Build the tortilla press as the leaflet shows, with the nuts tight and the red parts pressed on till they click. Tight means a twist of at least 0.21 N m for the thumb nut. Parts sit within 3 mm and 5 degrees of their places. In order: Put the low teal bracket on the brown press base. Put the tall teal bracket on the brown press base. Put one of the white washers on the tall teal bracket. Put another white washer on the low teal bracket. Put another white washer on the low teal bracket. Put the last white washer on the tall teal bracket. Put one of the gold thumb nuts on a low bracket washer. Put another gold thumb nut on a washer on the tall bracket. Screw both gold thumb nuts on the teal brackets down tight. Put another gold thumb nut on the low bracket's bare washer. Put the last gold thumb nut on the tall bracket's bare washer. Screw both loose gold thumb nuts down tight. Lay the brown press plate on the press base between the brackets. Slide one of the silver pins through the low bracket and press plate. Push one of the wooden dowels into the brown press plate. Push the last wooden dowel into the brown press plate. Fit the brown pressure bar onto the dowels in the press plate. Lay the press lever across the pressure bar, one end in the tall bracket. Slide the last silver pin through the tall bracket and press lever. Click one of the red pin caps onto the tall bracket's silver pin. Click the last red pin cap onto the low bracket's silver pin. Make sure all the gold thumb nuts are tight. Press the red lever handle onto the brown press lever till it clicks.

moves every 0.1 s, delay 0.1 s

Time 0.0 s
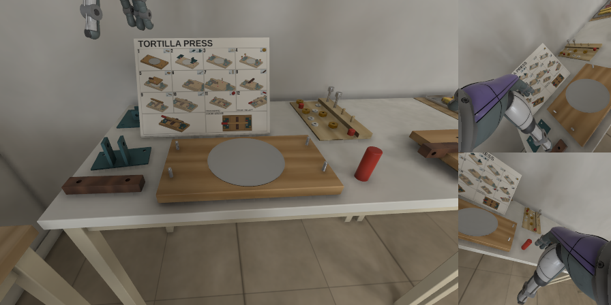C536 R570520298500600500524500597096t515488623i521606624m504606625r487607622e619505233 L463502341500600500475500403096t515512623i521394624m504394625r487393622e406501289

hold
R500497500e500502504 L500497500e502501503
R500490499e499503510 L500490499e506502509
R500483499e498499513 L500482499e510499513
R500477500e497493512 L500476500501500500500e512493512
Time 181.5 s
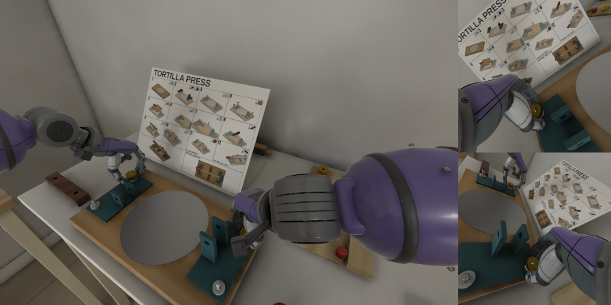C536 R512593314500600501463500593036t514521624i524572625m506572625r490542563e594528276 L434593359500600500449500414036t516478625i524428626m506428625r490458563e387530275

Rr500499502 Lt499500500
Rt501504500i500495500m500494499 Lt499496500i500506500m500505500r500500501
Rm500494500 L501500501
Rt501504500 Lt500496500i500507500m500505500
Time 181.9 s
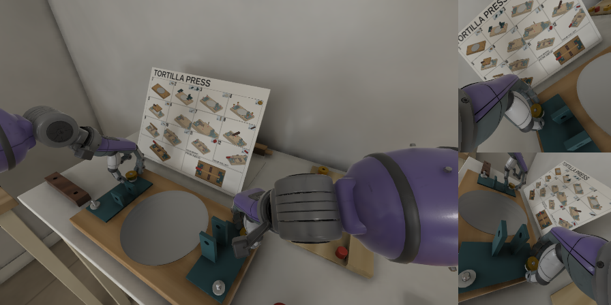C536 R512593314500600500463500593031t515523624i524569625m507569625r490540566e594528276 L434593359500600500449500414031t515476624i524431626m506430625r490460566e387530275

Rt500498500i500495500m500495500 Lt500496500i500507500m500505500
Rt500498500m500495500 Lt500501500i500506500m501505500
Ri500495500m500495500 L500500500500501500500i500502500m501505500
Ri500495500m500500499 Lt500495499i499504499m500502499
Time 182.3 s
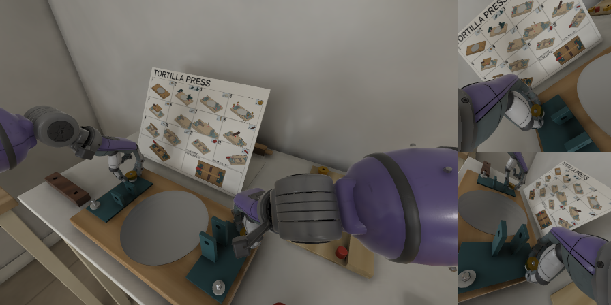C536 R512593314500600501463499593026t515523624i524564625m507564626r490540566e594528276 L434593359500600500449500414024t515475625i524437626m506435626r490460566e387530275

Rt501509499i499497499m500496498r500500499 Lt501483496i498508497m499505497r500500498
R500500499499501500500t502518496i499493497m499492496r500500497 Lt502474492i498512495m499509495r500500497
Rt502520495i498492496m499491496 Lt503473491i498514495m499511495
R500500500500503500500t501516496i499491497r500500497 L499500501500503500500r500500497
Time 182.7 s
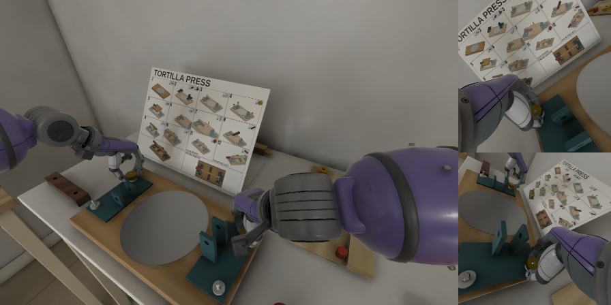C536 R512593314500600500464500593022t515526624i524563625m506563625r490540564e594528276 L434593359500600500449500414021t515473624i524438625m506436625r490460564e387530275

R500500500501509500500t501516496i499491498m500490497r500500497 L500499501500509500500r500500497
R500499500500514500500 L500500500500514500500
R500499500500516500500r500500497 L500500500500517500500t501475491i497514495r500499497
R501500500500517500500t504518495i498491497m499488495r500501497 L500500500500517500500
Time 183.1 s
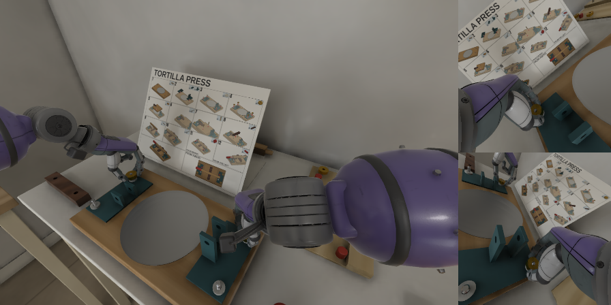C536 R512593314500600500478500598022t513526624i524562625m507563626r490540561e592529277 L434593359500600500436500423020t518472624i524437626m505437625r490460561e388530276

R501500500500517500500t506520494m499487494e486500508 L501500500500517500500t497475492i498515495r500499497
R501500500500518499500t507523493i497490496m499486493r500501497 L501500499500518500500
R501500500500518499500t509524493i497489496m499485493r500501498 L501500499500518500500t494475492m501508497r500499498
R502500500500518500500 L501500499500518500500
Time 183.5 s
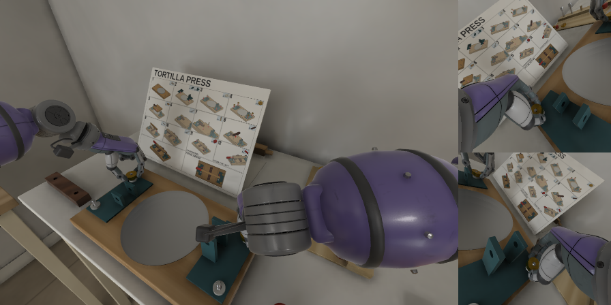C536 R512593314500600500503500600020t509527623i524561625m507563625r490541557e586530281 L434593359500600500419500442019t522472624i524437626m505439624r490458557e390531279

R502499499500518500500t512524493r500501499 L501500499500518500500t490476491i497517494r500499499
R500499499500517500500t512524492m499489495r500501499 L501500499500518500500
R500500499500517500500e483501507 L501500499500518500500t487476491r500499499
R499500499500517500500t514523492m499489495 L500500499500518500500t486476491i498514495
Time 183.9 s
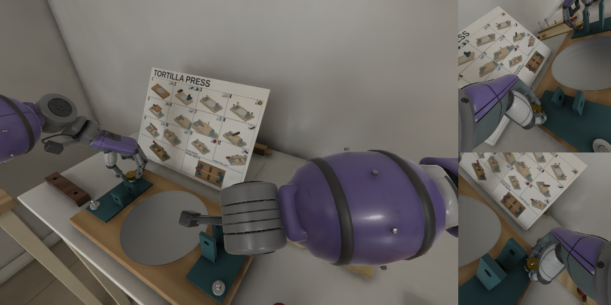C536 R512593314500600500529500596018t509528623i524561625m506560624r490543556e580533284 L434593359500600500407500464018t524472624i524438626m505439625r490457556e392532283

R499500500500517500500 L501500499500518500500e511499512
R500499499499514500500 L501500498500515500500
R499499499500508500500t518523493i498488496m499488495 L502500498500509500500
R499499499500503500500 Lt489476491
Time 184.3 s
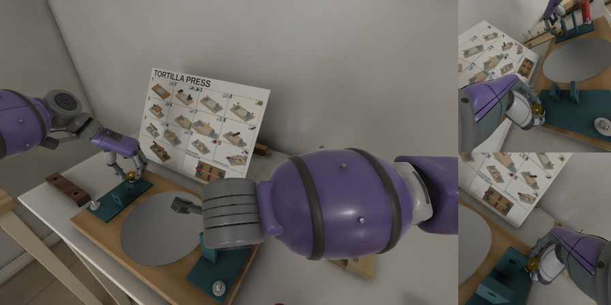C536 R513593314500600500549500587017t507528623i524561625m506560624r490543556e575534286 L434593359501600500401501485019t519472624i525437626m505439624r490457556e397532288

Rt519523493
R498499500
Rt511513497i498492497m500495497 Lt493486496i498508498m501503499
Rt501501500i500499500m501500500 Lt499499500i500501500m500501500
Rt500499500i500501500m500501500 Lt500501500i500499500m500499500
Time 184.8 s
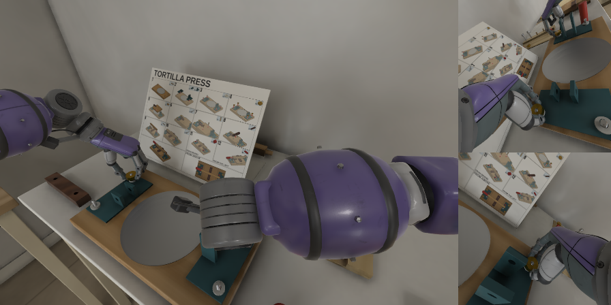C536 R513593314500600500550500587017t507529623i525561625m505559624r490543556e574534286 L434593360500600500401501486020t519473624i525437626m505439624r490457556e397533289

Rt500498500i500502500m500502500 Lt500501500i500498500m500498500
Rt501498500i499502500m500502500 Lt500500499i500497500m500498500
Rt501497500i499502500m500502500 L499500500t500501500i500496500m500498500
Rt504493501i500509500m500509500r500499503 Lt498506500i500491500m500491500r500501503
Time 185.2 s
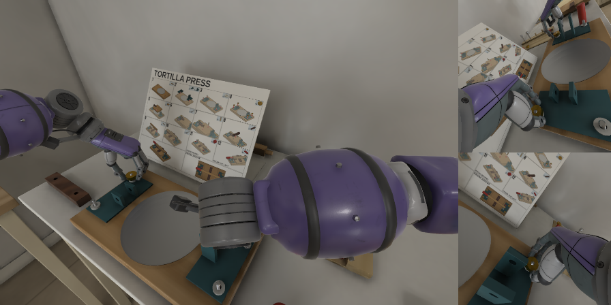C536 R512593314500600500550500587022t507526623i525564626m506563625r490543556e574534286 L435593359500600500401500487025t519476624i525435626m505436625r490457556e397533289

Rt506494501i499509500m500511500r500499505 Lt497506500i499493500m501492500r500501505
Rt506497501i499506500r500499505 Lt497503499r500501505
Rm501503501r500499506 Lt498499499i499499499r500501505
Rt503501501r500499505 Lt499498500r500501505
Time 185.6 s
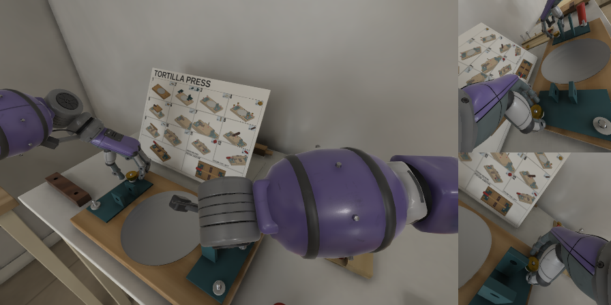C536 R512593314500600500550500587038t513520624i524573626m506573625r490542561e574534286 L435593359500600500401500487038t516481624i524427626m506428625r490458560e397533289

Rt502501500r500499504 Lr500501504
Rm500499500 Lr500501503
Lt499500500
hold
R500497500 L500497500t499504500i500496500m501495500
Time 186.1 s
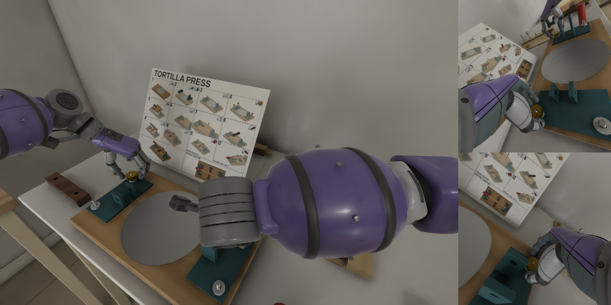C536 R512593314500600500550500587036t515522624i524573626m506572626r490540565e574534286 L435593359500600500401500487036t515479624i524427625m506428625r490460566e397533289

R500490500 L500490500
R502482501e502485500 L502481498500499500500t500503500
R505474501e505472499 L508474494500498500500m500499500
R515470502e512464494 L519472488500497500500
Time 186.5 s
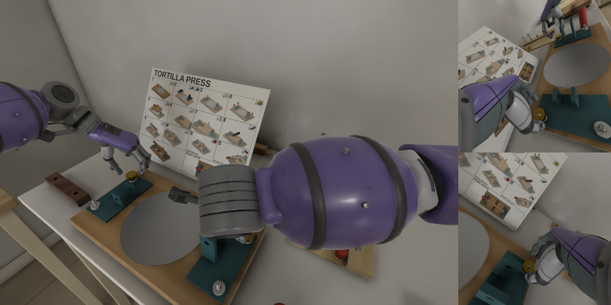C536 R513585314500600500550500587036t515522624i524573626m506572626r490540566e575527286 L436585358500600500401500485044t515482624i524423625m507423625r490460566e395530287

R531469504e527463485 L535474480500496500500
R545472507e539472477 L547479476500496500500
R553478509e546485471 L554485477499496500500e499492498
R556482510e547492467 L558490480499495500500
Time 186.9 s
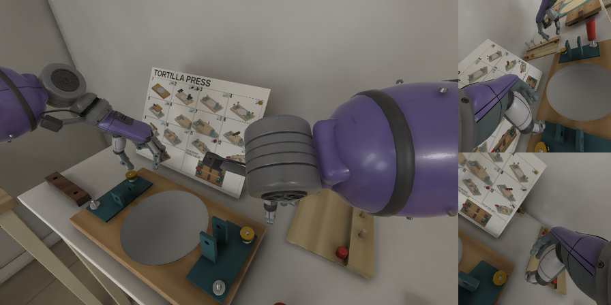C536 R528574317500600500550500587036t515522624i524573626m506572626r490540566e586516280 L452576350500600500402500480044t515482624i524423625m506423625r490460566e393527284

R558485510e543496465 L561495483500495500500
R557488509 L560499487500495499500
R558487509 L561500491500495499500
R558488509 L562504495499496499500
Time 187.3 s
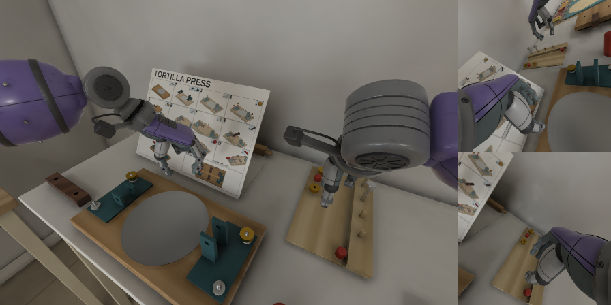C536 R553568321500600500550500587036t515522624i524573626m506572626r490540566e605515265 L478575344500600500404500473044t515483624i524423625m506423625r490460566e398525289

R555488509 L562505499500496499500e536493529
R549488508 L562507503500495500500e542492529
R539489507 L562509506500495500500e549496529
R525493505 L560511510500496500500e551499525
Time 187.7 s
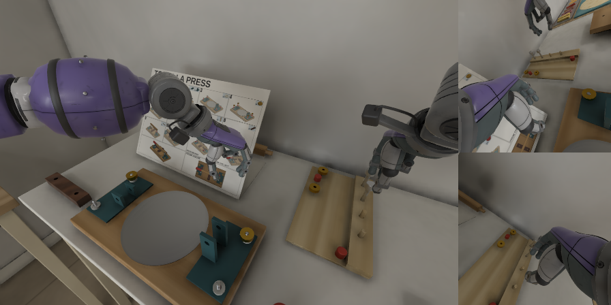C536 R575563325500600500550500587036t515522624i524573626m506572626r490540566e616516250 L505578344499600500406499467044t515483624i524423625m506423625r490460566e414522303

R512496502 L560513513501496499500e555502522
L559513516501495499500e556504517
L559515517500495500500e561507513
L558515518500496500500
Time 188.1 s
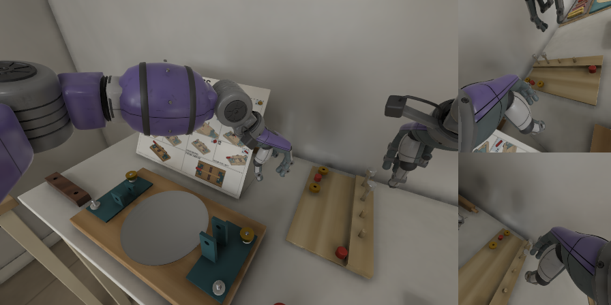C536 R580561326500600500550500587036t515522624i524573626m506572626r490540566e618516247 L535584350500600499408499460044t515483624i524423625m506423625r490460566e445523314

L555514518501496500500
L549514515501497500500
L542511511501497499500
L527507506
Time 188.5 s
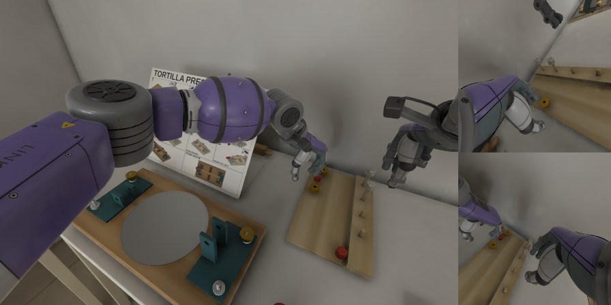C536 R580562326500600500550500587036t515522624i524573626m506572626r490540566e618516247 L555589355500600499410499457044t515483624i524423625m506423625r490460566e465529314

L511502503
R499500500 L502501502
hold
hold
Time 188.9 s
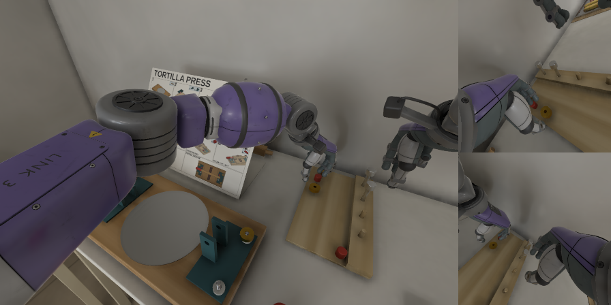C536 R580561326500600500550500587036t515522624i524573626m506572626r490540566e618516247 L560590357500600500410500455044t515483624i524423625m506423625r490460566e473531312

hold
hold
L499500501
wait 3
L502508500
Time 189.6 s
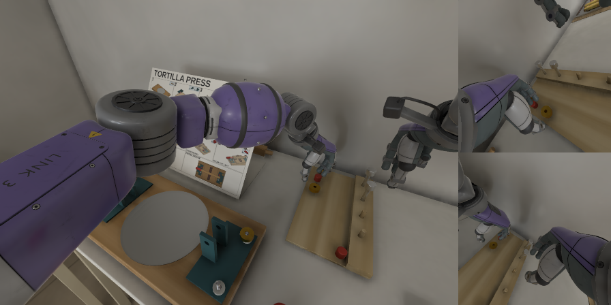C536 R580562326500600500550500587036t515522624i524573626m506572626r490540566e618516247 L560590357500600500410500455044t515483624i524423625m506423625r490460566e473531312

L505515499
L507517498500499501500e510506497
L507516498e509505496
L504514499e505506497
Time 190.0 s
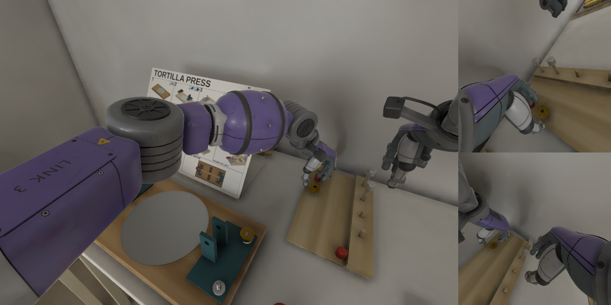C536 R580561326500600500550500587036t515522624i524573626m506572626r490540566e618516247 L562595356500600500411500455044t515483624i524423625m506423625r490460566e476534311

L502512499
L501510500
L501507500
L500504500
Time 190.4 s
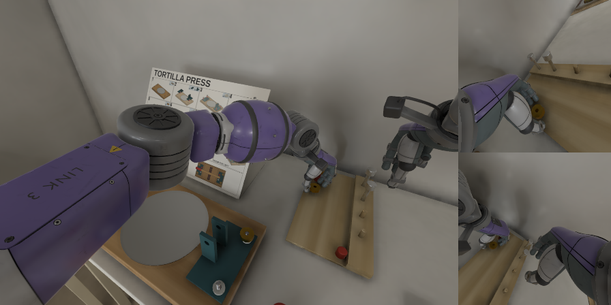C536 R580561326500600500550500587036t515522624i524573626m506572626r490540566e618516247 L563600356500600500411499455044t515483624i524423625m506423625r490460566e478536311

hold
hold
Lt500495500i500504500m500505500
hold
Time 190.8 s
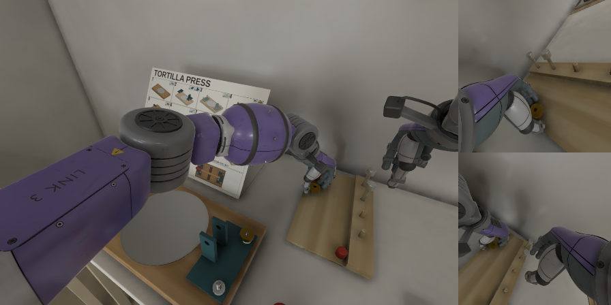C536 R580561326500600500550500587036t515522624i524573626m506572626r490540566e618516247 L563601356500600500411499455044t515482624i524423625m506424625r490460566e478537310

Lt500495500i500504500
Lt500496500i500504500m500505500
Lt500496500i500504500
Lt500496500i500504500m500505500
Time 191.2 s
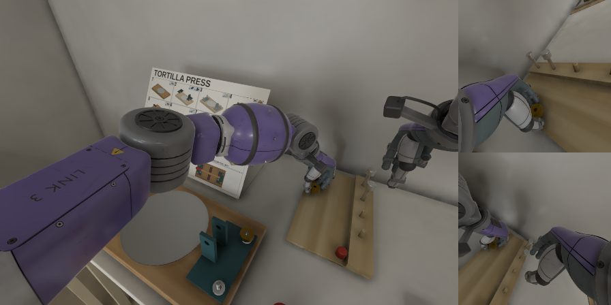C536 R580561326500600500550500587036t515522624i524573626m506572626r490540566e618516247 L563601356499600500411499455031t515476624i524430625m506431625r490460566e478537310

Lt500496500i500504500m500505500
Lt500496500i500504500m500505500
Lt500496500i500504500m500505500
Lt500501500i500504500m500499500
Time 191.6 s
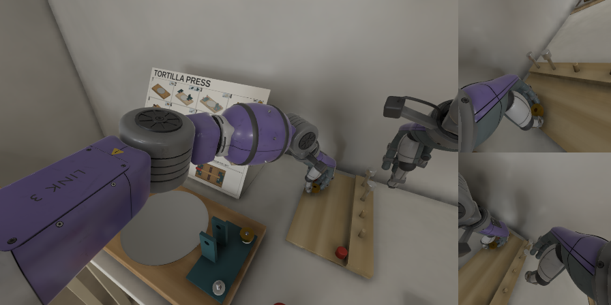C536 R580561326500600500550500587036t515522624i524573626m506572626r490540566e618516247 L563601356500600500411499455024t515473625i524433625m506435625r490460566e478537310

Lt500496499i499500500m500501499
Lt500491497i499502499m500503498r500500498
Li499501499r500500497
Lt501494499m500503499
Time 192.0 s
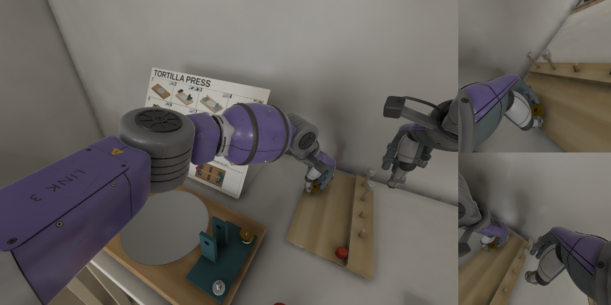C536 R580561326500600500550500587036t515522624i524573626m506572626r490540566e618516247 L563601356499600500411499455023t515472624i524434625m507435625r490460564e478537310

Li500503499m500504499r500500497
Lr500500497
Lt500494499
Lr500499497
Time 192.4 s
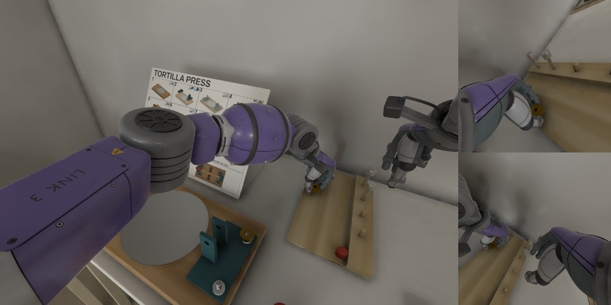C536 R580561326500600500550500587036t515522624i524573626m506572626r490540566e618516247 L563601356499600500411499455023t516473624i524434625m507436625r490460561e478537310

hold
L501500499t500493498
Lr500499499
Lr500499499
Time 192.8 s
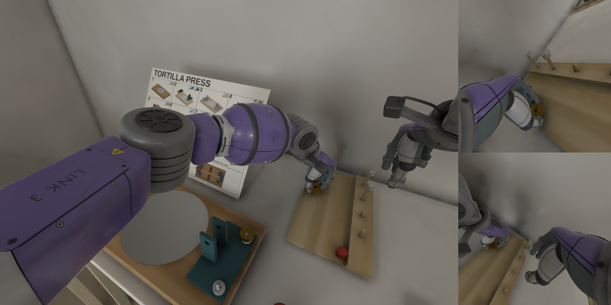C536 R580561326500600500550500587036t515522624i524573626m506572626r490540566e618516247 L563601356500600500411499455023t515472624i524434625m507435625r490458558e478537310

hold
Lr500500499
Rt500497500i500503500m500503500 L500499500t500492499i499503500r500500499
Rt500496500i500504500m500504500 L499492500
L498483500
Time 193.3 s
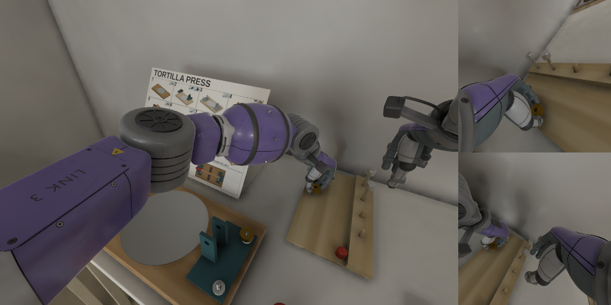C536 R580561326500600500550500587039t515520624i524574626m506574626r490540566e618516247 L563601356499600500411499455023t515472624i524434625m507435625r490458557e478537310

L492473499i500504499m499505499r500499499
R500501502 L484466499t501492498
R499507512500497500500 L471462499e464472507
R499515524500494500500 L459461498e453471506
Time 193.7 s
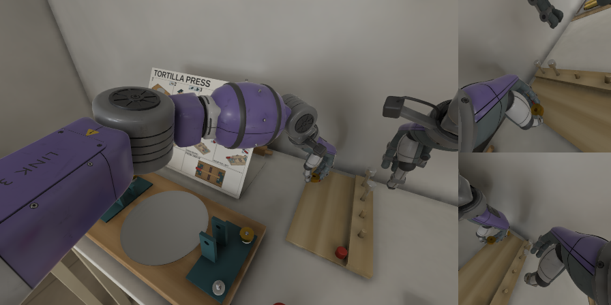C536 R580563328500600500548500588043t515518624i524577626m506576626r490540566e617517248 L556586356500600500411500455022t515472625i524434625m506436626r490457556e468527313

R499524538500490500500 L450463497e446475503
R498530548500486500500 L447467497e446480499
R498533553500484500500 L445470497e445484494
R499533554501483500500 L445472497e447487490
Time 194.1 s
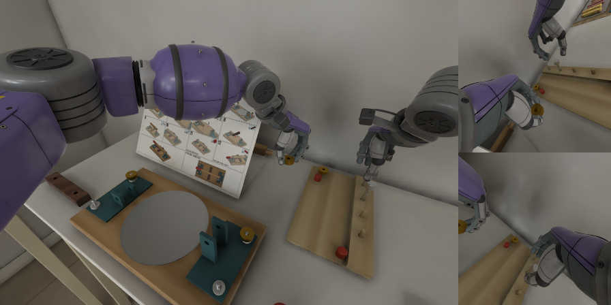C536 R579574347500600499531501595044t515518624i524577626m506576626r490540566e611522259 L534571354500600501411500454022t515472625i524434625m506436626r490457556e444518313

R499533553501484500500 L443475497e449491488
R499531550501485500500 L443478497e451494484
R499525542501488500500 L442479497e451496480
R499520532502492500500 L440481497e454498478
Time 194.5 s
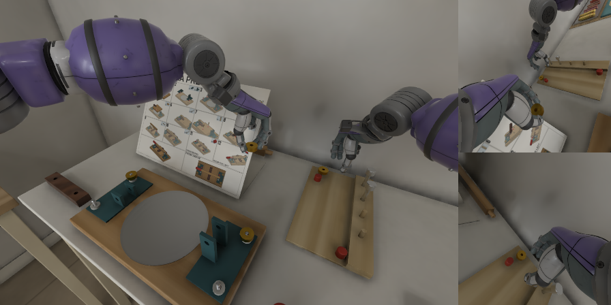C536 R579587366500600499511501599044t515518624i524577626m506576626r490540566e601529270 L512562353500600501411500454022t515472625i524434625m506436626r490457556e427515308

R499510517502496500500 L442487496e458504477
L445493496e462505476
L458503497
L474512499
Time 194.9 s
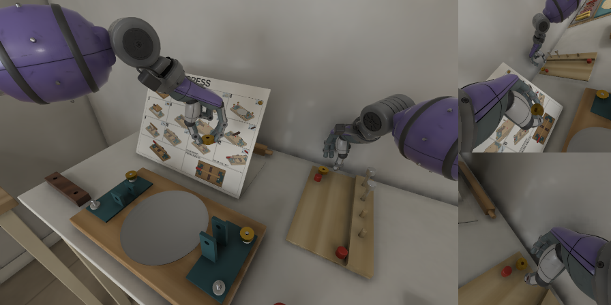C536 R578590373500600500506500600044t515518624i524577626m506576626r490540566e594533276 L488557351500600500411500454022t515472625i524434625m506436626r490457556e409516298

L488511500
hold
hold
R500500500
R499502501
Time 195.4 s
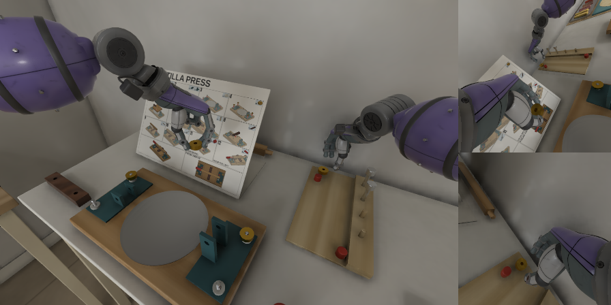C536 R578590373500600500506500600044t515518624i524577626m506576626r490540566e594533276 L483561351500600500411500455022t515472625i524434625m506436626r490457556e404518295

R497508502
R495514503
R494516504 Lt499492498i499504499m500504498
R494515504500500499500
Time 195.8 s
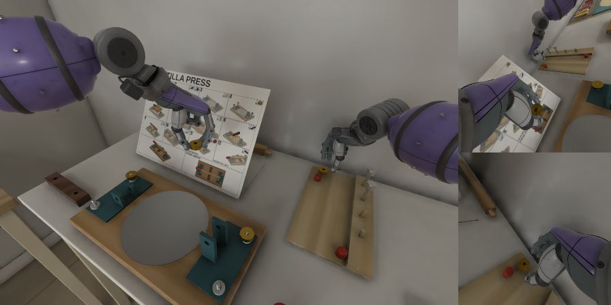C536 R577593373500600500506500600044t515518624i524577626m506576626r490540566e593535277 L483561351499600500411499455022t515472625i524434625m506436626r490457556e404518295

R496513503
R498512501 L500500500
R499510500
R500507500
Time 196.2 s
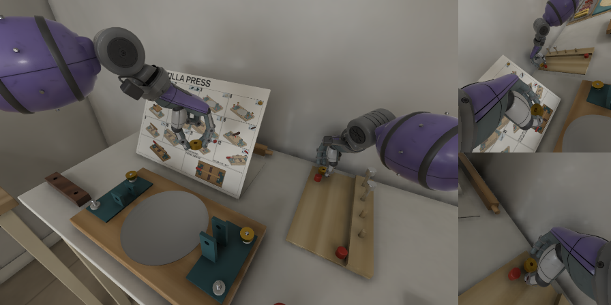C536 R575599375501600500506500600044t515518624i524577626m506576626r490540566e590538278 L483561351499600500411499455022t514472624i524434625m506436625r490457556e404518295

R500503500
hold
hold
hold
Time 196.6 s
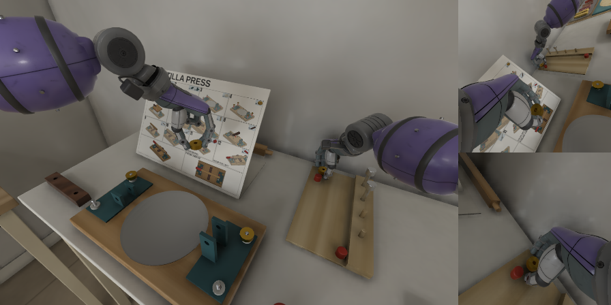C536 R575601375500600500506500600044t515518624i524577626m506576626r490540566e589539278 L483561351499600500411499455022t514472624i524434625m506436625r490457556e404518295

Rt500505501i500494500m500494500
Lt501492498
Rt500505500i500494500m500494500
Rt500506500i500494500m500494500
Rt500506500i500494500m500494500
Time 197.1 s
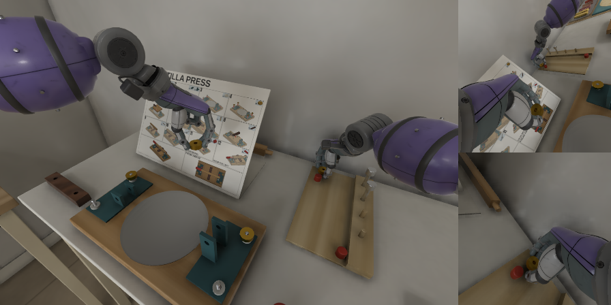C536 R575601375500600500506500600032t515523625i524570626m506570626r490540566e589539278 L483561351499600500411499455022t514472624i524434625m506436625r490457556e404518295

Rt500505500i500494500m500494500
Rt500506500i500494500m500494500
Rt500501499i500494499m500499499
Rt500505498i499498499m500497498
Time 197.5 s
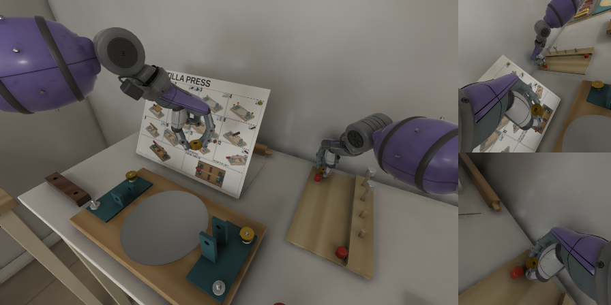C536 R575601375500600500506500600023t515526625i524564626m506565626r490540566e589539278 L483561351499600500411499455022t514472624i524434625m506436625r490457556e404518295

Rt501510497i499497499m500496498r500500498
Rt501511498i499498499r500500497
Rt501508498
Rr500500497
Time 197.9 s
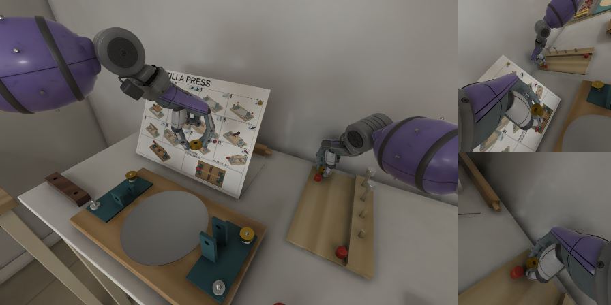C536 R575601375501600500506500600022t515527624i524564626m507565626r490540563e589539278 L483561351499600500411499455022t514472624i524434625m506436625r490457556e404518295

Rr500500497
hold
Rr500501498
Rr500501498
R500496500t500508498
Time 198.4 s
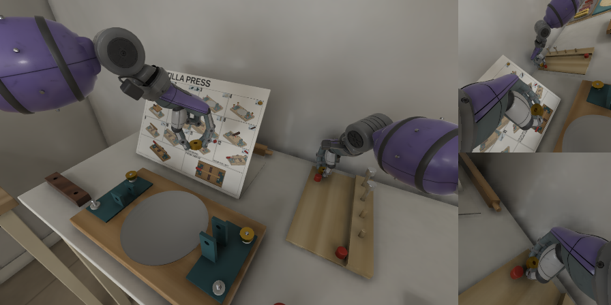C536 R575601375500600500506500600022t515527624i524564625m507565626r490541560e589539278 L483561351499600500411499455022t514472624i524434625m506436625r490457556e404518295

R500489500i499496499r500501498
R500480497m499495498
R498471492
R495465482t500509498e521477486
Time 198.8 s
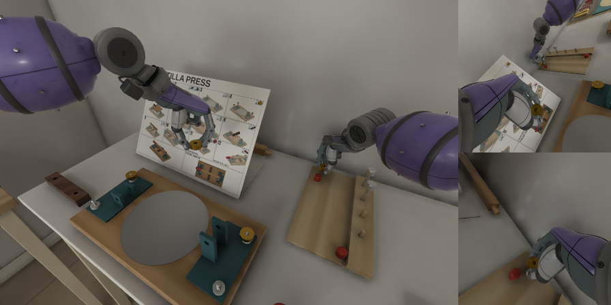C536 R575597374501600500506500600022t515527624i524564625m506565626r490542558e591537277 L483561351499600500411499455022t514472624i524434625m506436625r490457556e404518295

R492463469r500501499e528474480
R489465458499500501500t500510498e531476473
R488469452e530481470 Lt502492498
R487471450e527483469
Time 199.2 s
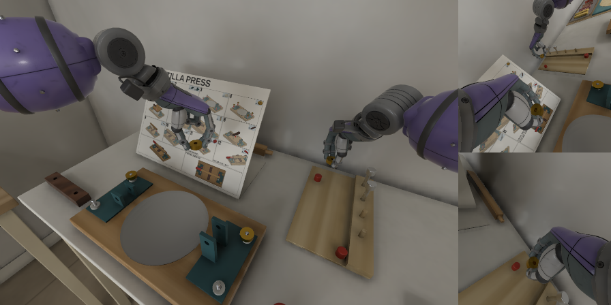C536 R572582362500600500506500600022t515527624i523564625m506565625r490543557e602527269 L483561351500600500411499455022t514472624i524434625m506436625r490457556e404518295

R486475449e523486470
R486473449e519485472
R487476451e516487474
R489478458
